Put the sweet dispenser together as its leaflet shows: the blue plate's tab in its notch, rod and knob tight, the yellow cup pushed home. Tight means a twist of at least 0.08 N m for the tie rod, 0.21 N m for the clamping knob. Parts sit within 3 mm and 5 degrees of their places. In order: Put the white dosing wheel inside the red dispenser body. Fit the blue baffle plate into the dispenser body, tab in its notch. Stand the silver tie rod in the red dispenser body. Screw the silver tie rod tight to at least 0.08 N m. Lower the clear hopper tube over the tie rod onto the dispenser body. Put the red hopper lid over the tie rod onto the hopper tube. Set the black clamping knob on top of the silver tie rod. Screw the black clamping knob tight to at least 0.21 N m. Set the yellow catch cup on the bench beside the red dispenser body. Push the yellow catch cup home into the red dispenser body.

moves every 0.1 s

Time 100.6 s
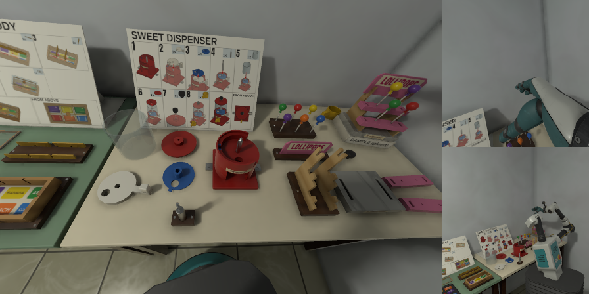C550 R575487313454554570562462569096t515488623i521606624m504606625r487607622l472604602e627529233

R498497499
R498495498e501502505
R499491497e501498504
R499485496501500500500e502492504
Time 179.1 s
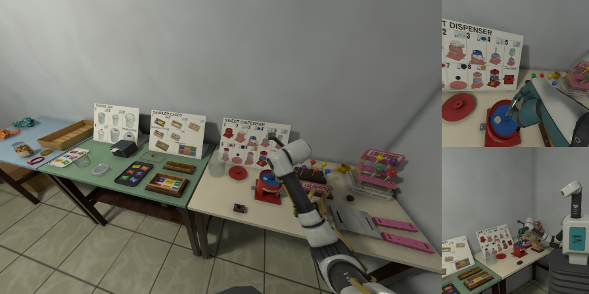C536 R567614380474592529575500566003t515534624i517559626m507543567r490540559l479540553e574617284

R496500494516557508500t501510497i501487495m500500497r500501498l500501498
R495500495515554504500i501488496m500500497
R494499497510554501500t502510497i502489496m500501498r500501499l500501499
R494499499504555500500r499501499l500501499
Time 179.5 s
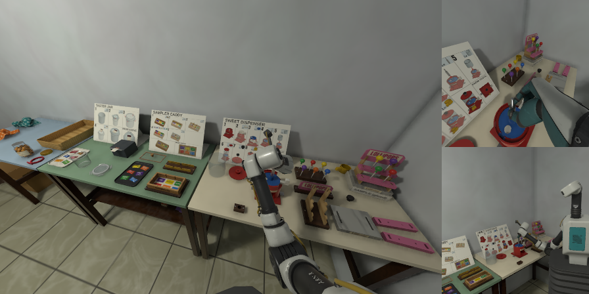C536 R567615380496583556600501506003t515533624i516559626m507544564r490541558l479540552e547622288

R494498500501544499500m500501499
R496497500500524499500t502512496i502488496r500501499
Rt502513496i502486495r500501499
R500497498500501500500r500502499
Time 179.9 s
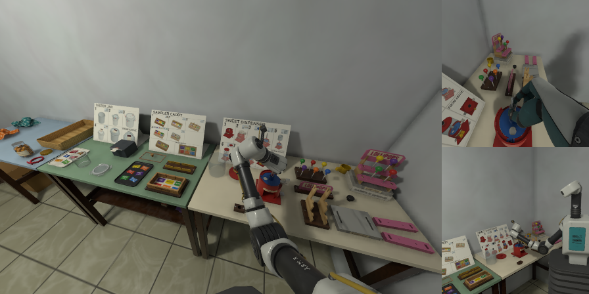C536 R566615380524582552591500458003t515534624i516559626m507545563r490542556l478541551e537616296

hold
R499498499500498500500t502510497i502489496
R501497498500488500500t501503499i501496499r500499500
R502497498500476500500t500499500i500501500
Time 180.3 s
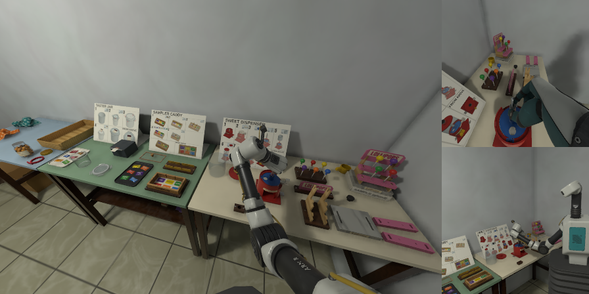C536 R566615380521582553593500463004t515533624i516559626m507545563r490543556l478541551e537617295

R504497498498462500500t500497500i500503500
R505497499496452500500t499496500i499505500
R505497501492448499500t500494500i499506499m500499505r500500503l500499501
R503497502488447496500m500499504r500499504l500498505
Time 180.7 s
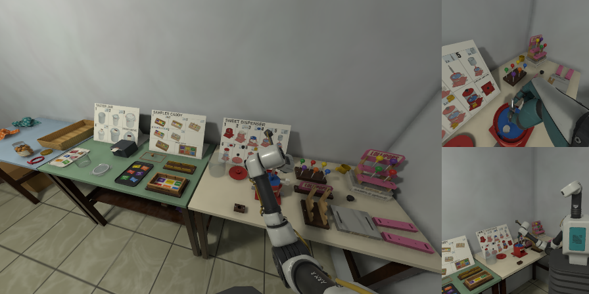C536 R567614380493584553599500512010t514529624i515563626m507545563r490542556l478541551e556622286

R501496503485446492500t501499500i500502500m499499508r500499507
R499496504485444489500
R498497504486442486500m500501504r500499505l501500504
R498497503490441483500m500500502r500500502l501500504
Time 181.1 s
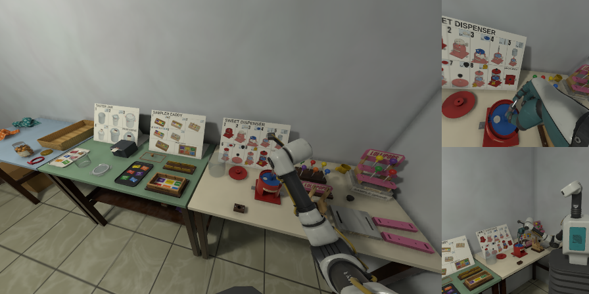C536 R567614380475595517556500583013t515527624i515567626m506543571r490541564l478539556e579613285

R498497502494441483500m500500502r500500502l501499502
R498498501498442486500m500500502l500500501
R498498501500444491500m500500502l500500501
R499498501501446496500
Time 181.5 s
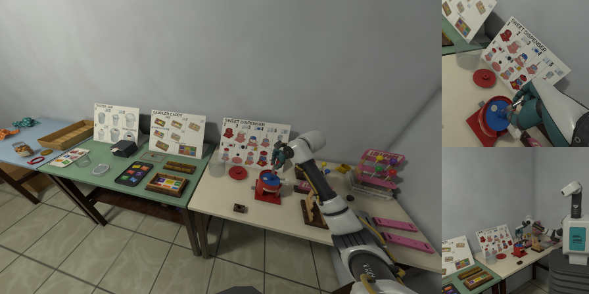C536 R566614380490600498480500598013t515527624i515567625m506543574r490541566l479539559e591603288

R500498501500447499500
R500498501500447500500
R499498501500446501500
R497497500501457501500
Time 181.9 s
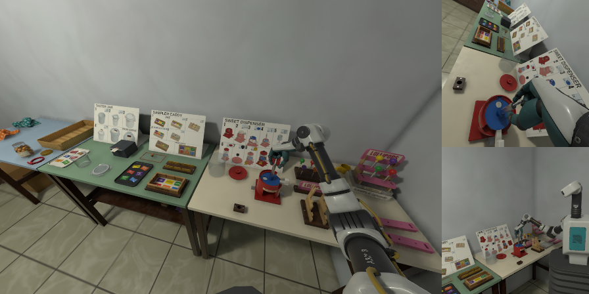C536 R567615381495600492420501560013t515527624i515567625m506543574r490541566l479539560e587595298

R497497499501476501500
hold
hold
hold
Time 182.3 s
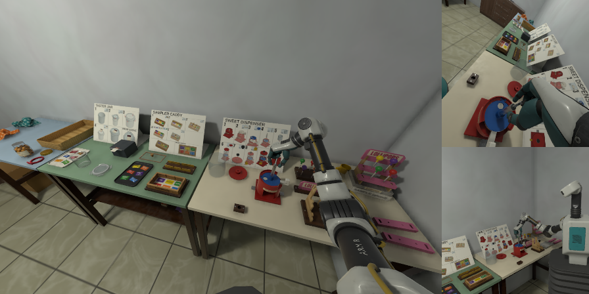C536 R566614381496600492409500542013t515527624i515567625m506543574r490541566l479539560e584593303

hold
hold
R499498499500502500500t500504500i500495500
R499498499500504500500
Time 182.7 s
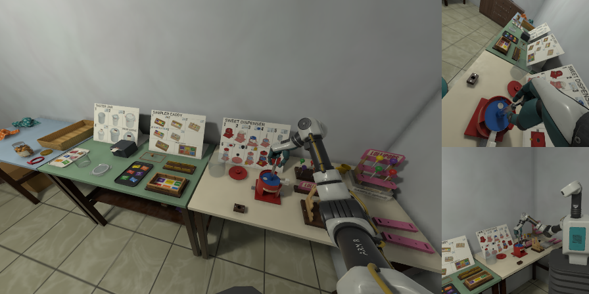C536 R566614381496600492409500542012t515527624i515567626m506543574r490541566l479539560e584593303

R499498498500510499500i500494500
R499498498500517499500t500503501i501495500
R500499498500531500500i500497500
R501499498500543500500t500504500i500499499
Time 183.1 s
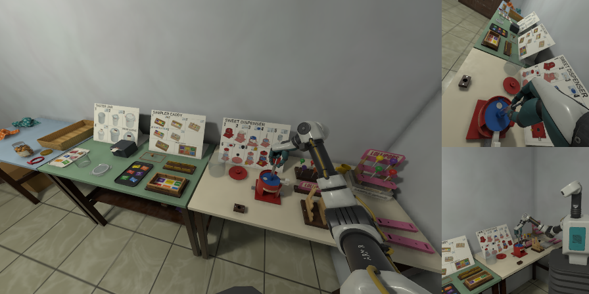C536 R566614381495600493422501563005t515532625i516560626m506543574r490541566l479539560e588596297

R500499497500551500500t500504498i501494498m500500499
R499498497500553501500t501508497i502489497m500500497r500500497l500500498
R499498498500554503500t501511496i502484495l501500497
R500498498500556508500i502483494m500500497r500500497
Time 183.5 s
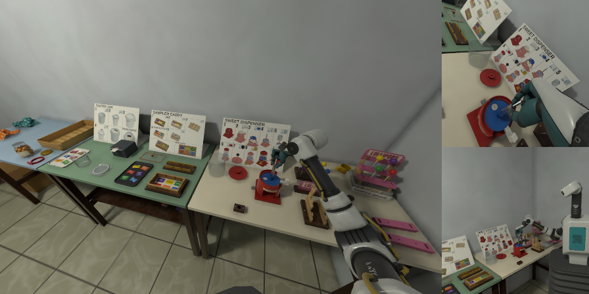C536 R566615381490599498481500598003t515534624i516560626m506543572r490541564l479539558e590603288

R501498497501558513500t502512496m500500497r500500497l501501497
R502499495505560517500m500500497r500500497
R501499494509561518500m500500497r500500497l500500498
R500499493512561516500m500500497r500500497l500500498
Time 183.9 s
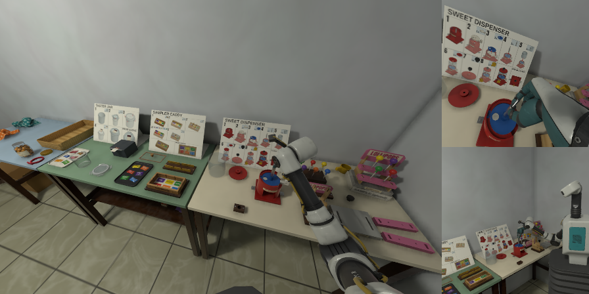C536 R567615380476596514549499587003t515534624i516559626m507544569r490541561l479540555e580613284

R498499493515560513500
R496499494515558509500m500500497r500501497l500501498
R495500495515555505500
R494500497510554502500m500500497l500501498
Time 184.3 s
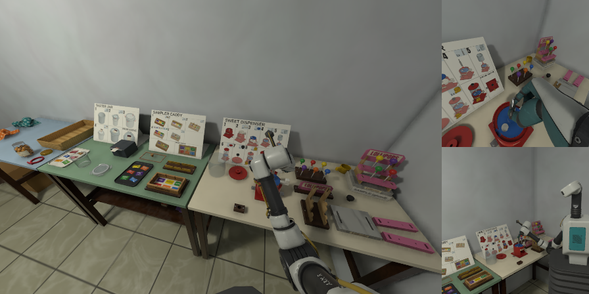C536 R567615380490584553599500517003t515533624i516559625m507544565r491541557l479540552e554622286

R493499498505555500500i502486495m500501498r499501499
R493498500501545499500
R495497500500526499500
hold
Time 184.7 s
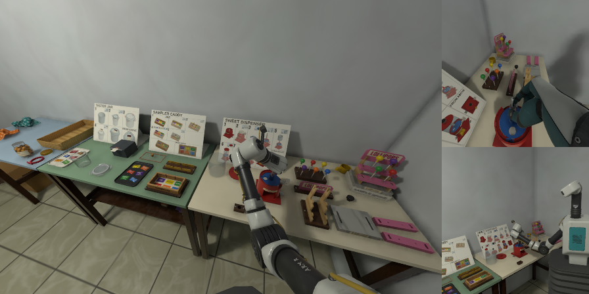C536 R566615380523582553591500459003t515534624i516559625m507545563r490542556l478541551e537616296

R499497498500501500500
hold
R499498499500499500500t502510497i502488496r500501499l500501500
R500498499500489500500t501504499i501495499r500501500
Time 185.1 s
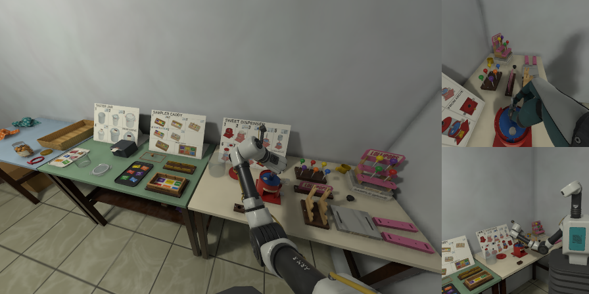C536 R566615380524582552591500459003t515533624i516559626m507545563r490542556l478541551e536616296

R502497498500477500500t500499500i500501500r500499500l500499500
R504497498498463501500t500497500i500503500r500499500l500499500
R505497499496453501500t500495500i500504499
R505497501492447499500
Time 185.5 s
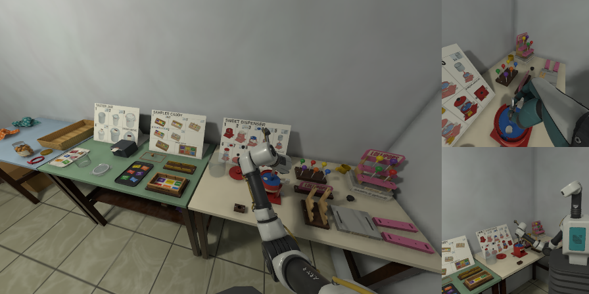C536 R567615380498584555600501502008t515530624i516562626m507545563r490541556l478541551e548622288

R503497502488446496500t500498500i499504500m500500502r500499502l501500501
R502496503485444492500t500499500m500499505r500499504l501498503
R500496504485443488500m500499503r500499507l501499505
R499497504486441485500m500499506
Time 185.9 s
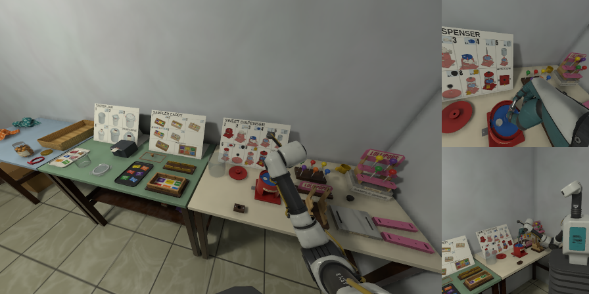C536 R567614380475593526571499570012t515528624i515566626m507544567r490540560l479539554e574616285

R497497503489441483500m500500505r500500504l500500502
R497497502494441484500m499500505r500500502l500500502
R498498502498442487500r500500502
R499498501500444491500m500500502r500500502l500500502
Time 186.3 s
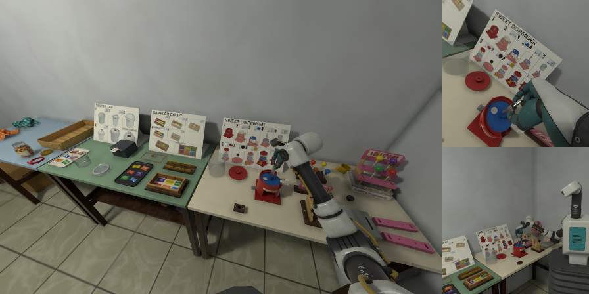C536 R566615380485599501508500600012t515528624i515567626m506543572r490540564l478539557e588605287

R499498501501446495500m500500502
R500498500501447499500l501500501
R500498500500447500500l501500501
R499498500500447501500
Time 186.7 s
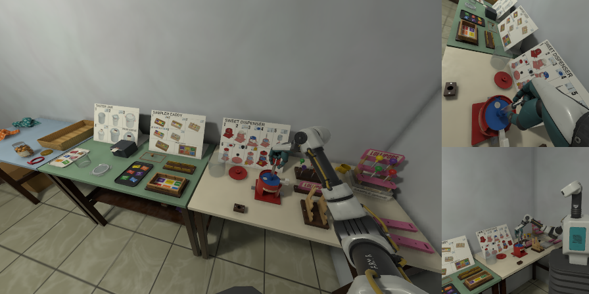C536 R567615381495600493432501573012t515528624i515567626m506543574r490540566l479539559e590597295

R497498500501457501500
R497497499501476501500
hold
hold
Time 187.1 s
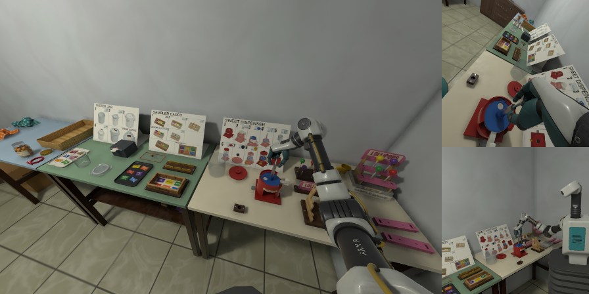C536 R566614380496600492409500541012t515528624i515567626m506543574r490540566l479539559e583593302

hold
hold
hold
R499498500500502500500t500503501i500494500
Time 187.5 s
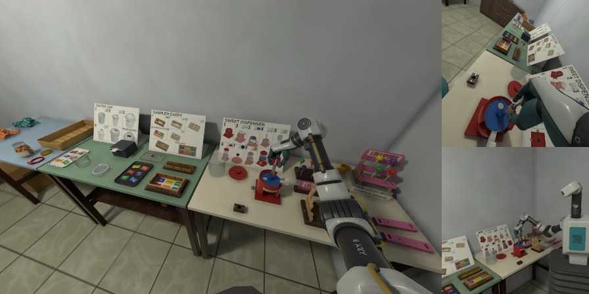C536 R566614381496600492409500542012t515528624i515567626m506543574r490540566l479539559e583593303

R500498499500505500500
R500498499500510499500t500504500i501494500
R500498498500517499500t500505500i500496500
R500499498500530500500t500505499i501495499
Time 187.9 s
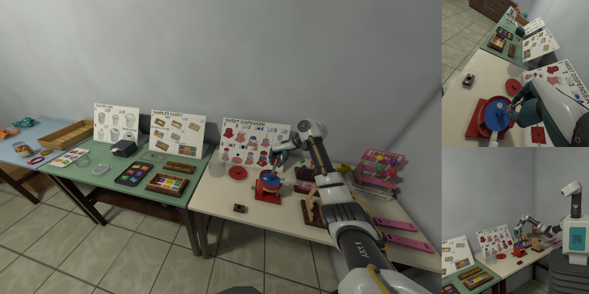C536 R566614381496600492413501550006t515531624i515561626m506543574r490540566l479539559e586594300

R500499498500544500500t501509497i502490496m500500497r500501498l500500498
R500499498500551500500t502513496i502486495r500500497
R499498497500553501500t502510497i502488496m500500497r500500497l501500497
R499498498500554503500t502512496i502486495m500500497r500500497
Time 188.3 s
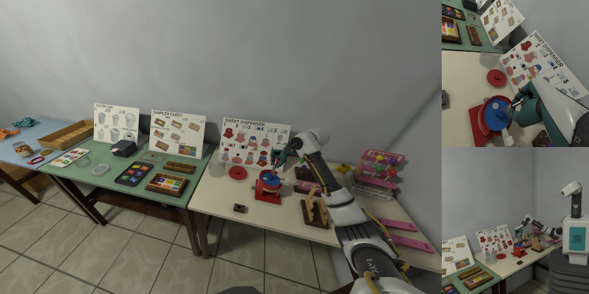C536 R567615381493600495456501590003t514534624i516560625m506543572r490540564l479539557e591601289

R500498498500556508500m500500497r500500497l501501498
R500498497501558513500t503512496m500500497r500500497l500500498
R501499496505559517500m500500497r500500497l500500498
R500499495509561518500
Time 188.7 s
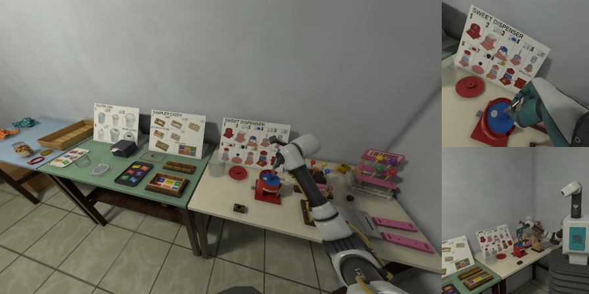C536 R567615381478597510540500592003t514534624i516559625m506544568r490540560l479540554e583610286

R499499494513561516500t504512496m500500497r500501497l500501498
R497500494515561513500
R496500495515557509500t504513496m500500497l500501498
R494500496514554505500i502488496m500501498r499501499
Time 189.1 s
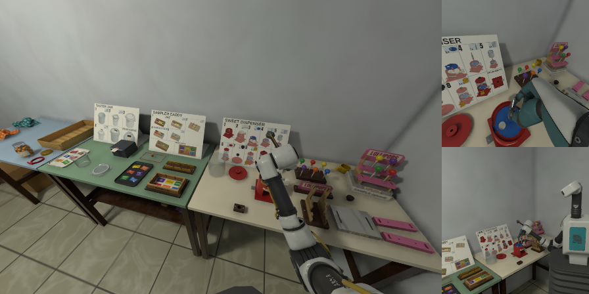C536 R567615380483587546594500535003t514533624i516559625m506544565r490541557l479541552e560622285

R494500497510554502500
R493499499505555500500
R493498501501546499500m500501499r500501499l500501499
R495498501500526499500
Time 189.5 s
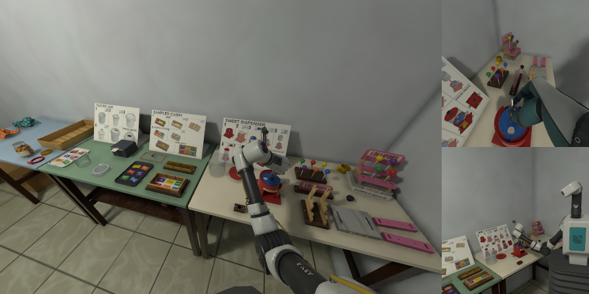C536 R567615380519582554594500466004t514533624i516559625m506545563r490542556l478541551e539617294

hold
hold
hold
R500498500499489501500t504510497i502490497r500501500
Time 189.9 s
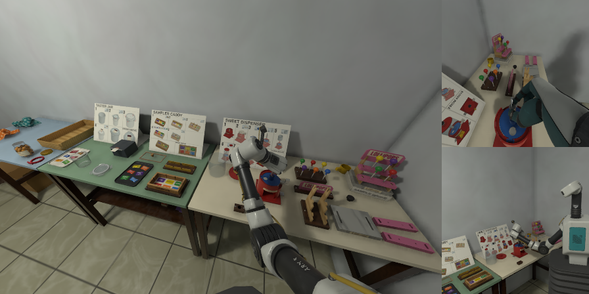C536 R567615380524581553591500459004t514533624i516559625m506546562r490542556l478542551e537616296

R502497500499476501500t501504499i500496499
R504497500497461501500t500499500i500501500r500499500
R505497501495451500500t500497500i500503500r500499500
R504497501491446498500t500496500i500505500
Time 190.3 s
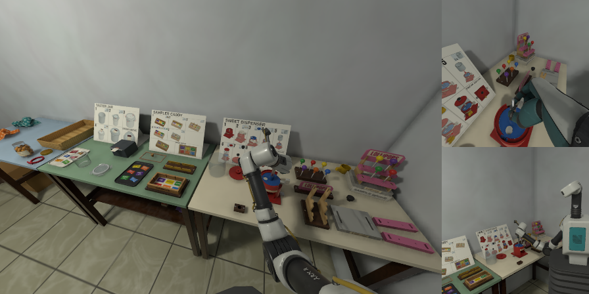C536 R567615380498584555600501503007t514531624i516560625m506546562r490542556l478542550e549622288

R502497502487445496500t500497500
R500497503485444492500
R499497504484442488500i500502500m500500502r500499502l500499501
R498497503486440485500t501500500i499502500m500497505r500499506l501498505
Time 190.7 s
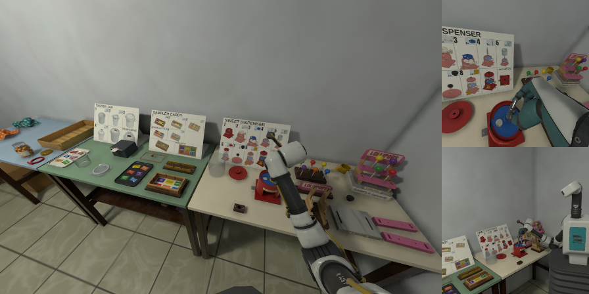C536 R567615381475593526571499571012t514528624i516565626m506545563r490542556l478542551e574616285

R497497503489439483500t501500500m500498508r500499505l500498504
R497498502494440484500m500499504l501498506
R497498501498442487500t501499500m500500502r500500502
R498498501500444491500m500500502r500500502l501500504
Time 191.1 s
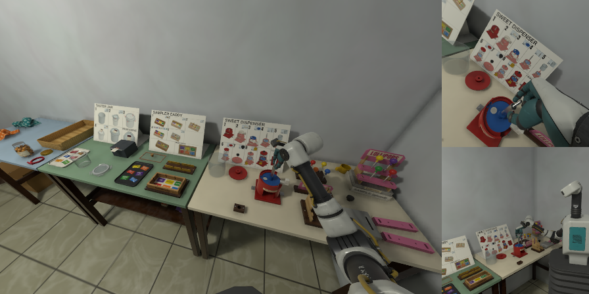C536 R566615381487599499498500600012t515528624i515567626m507543569r490541562l479539557e588605287

R498498500501445495500r500500502l500500502
R499498500501446499500m500500502r500500502
R499498500500446501500m500500502r500500502
R499497501500446501500m500500502r500500502
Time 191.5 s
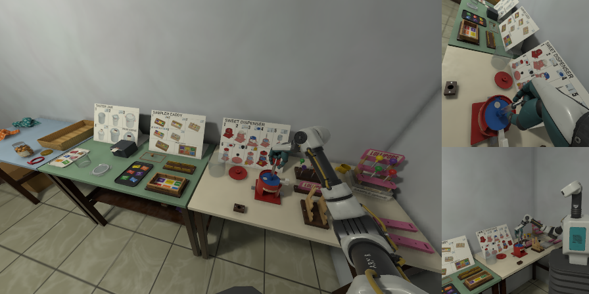C536 R566615381494600494438501578013t515527624i515567626m507543571r490541564l479539559e589597295

R497497500500459501500m500500502
R497497499501478501500
Rm499501502
hold
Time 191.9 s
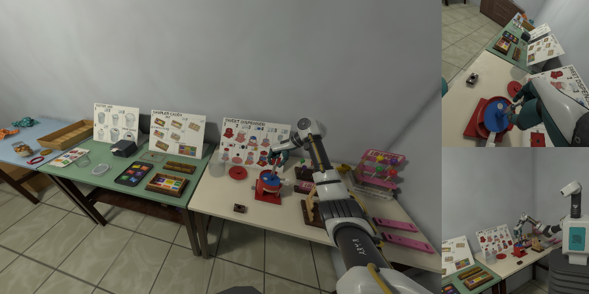C536 R566615381496600492409500542013t515527624i515567626m507543573r490540566l479539559e583593303

hold
hold
Ri500498500
R499498499500502499500t500504500i501494500
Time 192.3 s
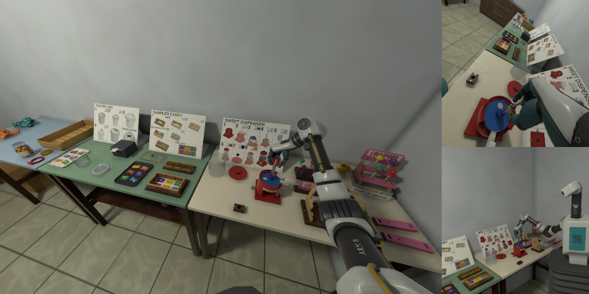C536 R566615381496600492409500542013t515527624i515567626m506543574r490540566l479539559e583593303

R499498498500504499500
R499498498500510500500i501494500
R500498498500517500500t500503501
R500499498500531500500t500503501
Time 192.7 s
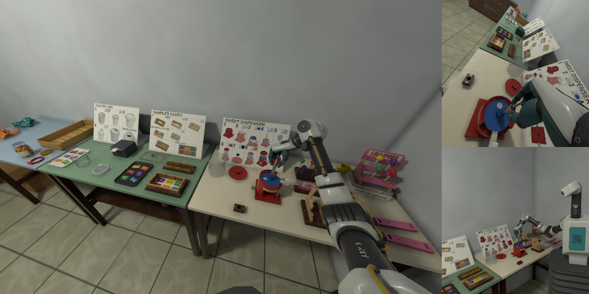C536 R566615381496600492415501553006t515531624i516560626m506544574r490540566l479539559e586595300

R500499498500544500500t500502500i500498499
R500499497500551500500t500505498i500492498m500500499
R499498498500553501500t501509496i501488496m500500497r500500497l501500498
R499498498500554503500t501508497i502487496
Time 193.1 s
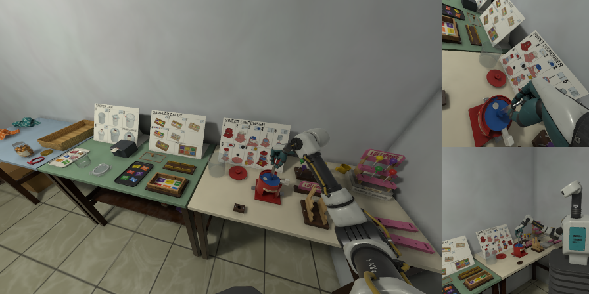C536 R566615381492600496464501593003t515533624i515560626m506544573r490540565l479539559e591601289

R500498498500555508500m500500497r500500497l501501497
R501498497501558513500t502511497i502485495m500500497r500500497
R502499495505559517500t503512497i502485495m500500497l500500498
R501499494509561518500t503513496m500500497r500500497l500500498
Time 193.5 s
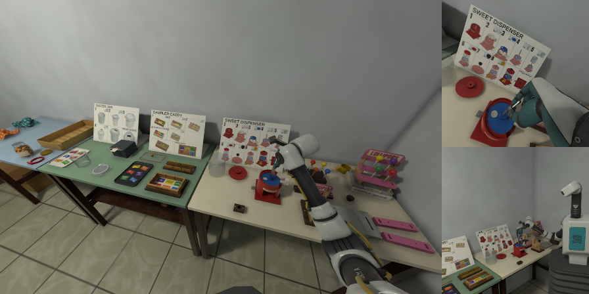C536 R566615381480598507530500595003t514533624i516558626m506544570r490541562l479540556e583611285

R499499493513561516500t503512496m500500497l500500498
R497500493515560514500t502511497i502487495m500500497r500500497l500501498
R496500494515557509500t502509497i502489496m500500497l500501498
R494500495514554505500m500500497r500501498l500501498
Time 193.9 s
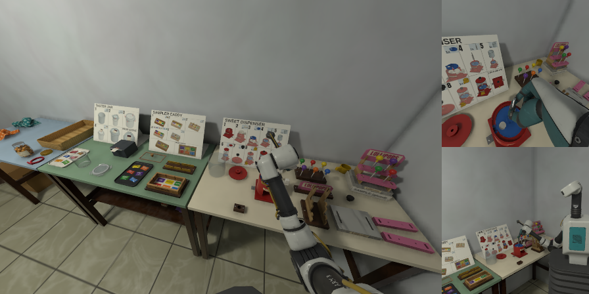C536 R567615380483587546594500535004t514532624i516558626m506544566r490540558l479540553e561622285

R493500496510554502500m500500497
R492499499505555500500t502511497i502488496m500501498r499501499l500501499
R493498500501546500500t502513496i502487495r499501499l500501499
R494497500500527500500
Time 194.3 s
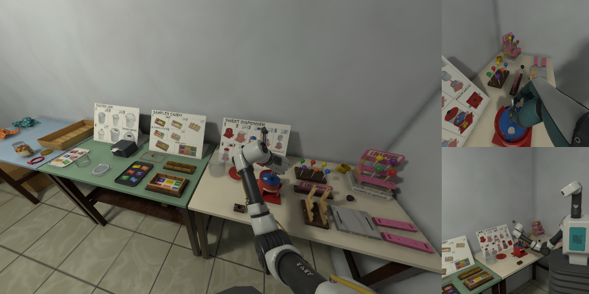C536 R567615380519582554594501466004t514533624i516558626m506545563r490542557l478542551e538618294

R497498499i502486495r500501499
Rt503512497r500501499
hold
hold
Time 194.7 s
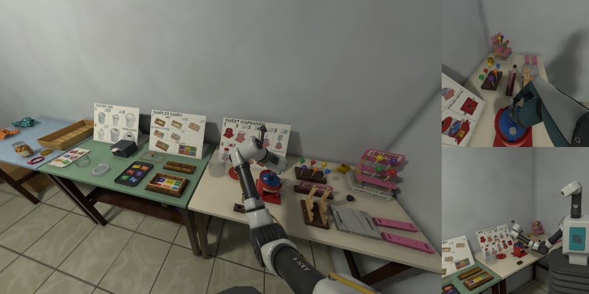C536 R566615380523582553591501459004t514533624i516559626m506545563r490543556l478542551e536616296

hold
R500498499500489500500t501506498i501492497
R502497499499475500500t500501500i500499500
R504497499497461500500t500497500i500501500
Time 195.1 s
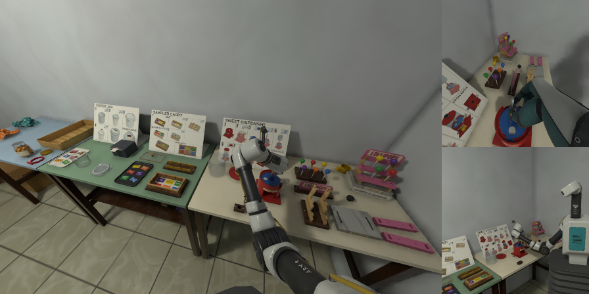C536 R567615380515582555596501472005t514533624i516560626m506545563r490543556l478542551e539618293

R505497499495451500500t500496500i500503500
R504497500491446499500t500494500i499507499m500500502r500499502l500499501
R503497502488445496500i499506499m500498504r500499504l500498504
R501497504486445492500t501498500m500498507r500497505l501497504
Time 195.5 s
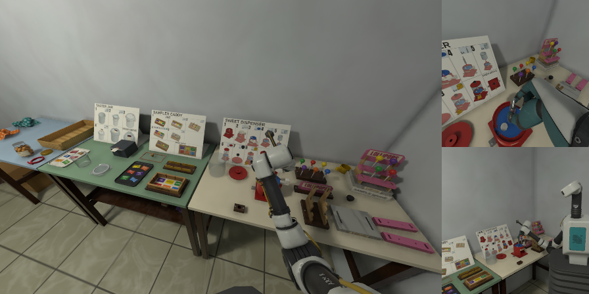C536 R567615380481588543592500540013t514527624i515566625m506545565r490542558l478541552e562621285

R500497504485444488500i500501500m500500505r500499506l501499505
R498497503487442485500m500501504
R497497503490442484500m500501503r500501503l500500503
R498497502494455487500i500499500r500500502
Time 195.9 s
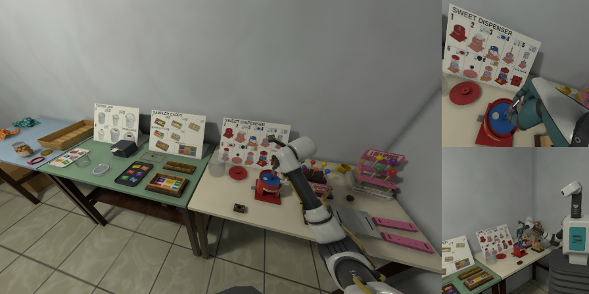C536 R566615381479597509537500593014t515527624i515567625m506544571r490541564l479539558e583611286

R499497501497477493500m500500502r500500502l500500502
Rm500500502
Rr500500501
hold
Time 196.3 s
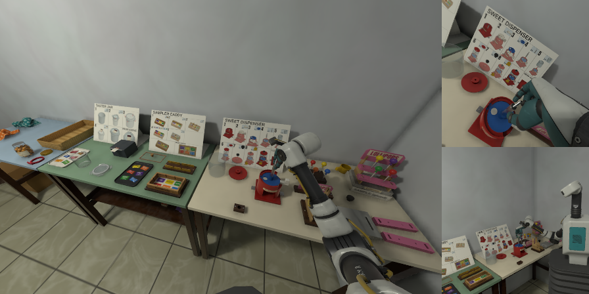C536 R566615381484599502517501599013t515527624i515567625m506544573r490541566l478539559e585608287

Rt500504500i500496500m500500501
R500498498500502501500
R500498498501505502500i500495500
R500498498501511503500t500503500i500495500
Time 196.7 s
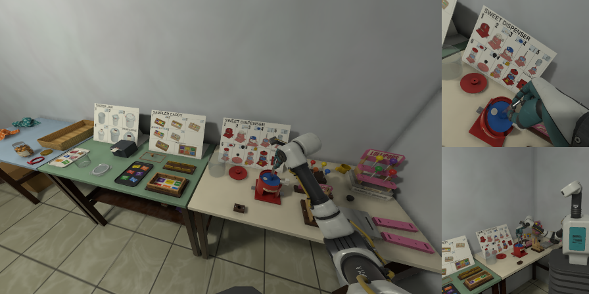C536 R566615381482598503521501598007t515531624i515562625m506544574r490540566l478539559e586608287

R500499498502519505500t500503500
R500499497505535510500i500499500
R500500495509549514500t500499500i500498499
R499500494513558515500t500504499i501493498m500500499r500500499l501500499
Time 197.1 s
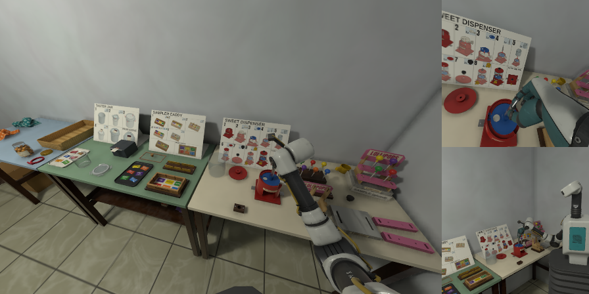C536 R567615380474594523566500575006t515532624i515561625m506544574r490540566l478539559e579614285

R498500493516560513500t501510497i502488496m500500497r500500497l501500497
R496499494516557508500t501513496i502486495
R494500495515554505500t502513496m500500497r500500497l501500497
R494499497510553501500m500500497r500500497l501500498
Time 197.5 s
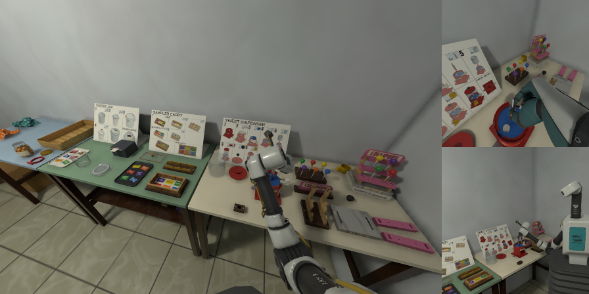C536 R567615380495583555600501508003t514533624i516559625m506544571r490540562l479539556e553623286

R493499499505554500500m500500497l500500498
R493498500501546499500m500500497r500500497l500500498
R495497500500526499500m500500497l500500498
R498497499500509499500m500500497r500501497l500501498
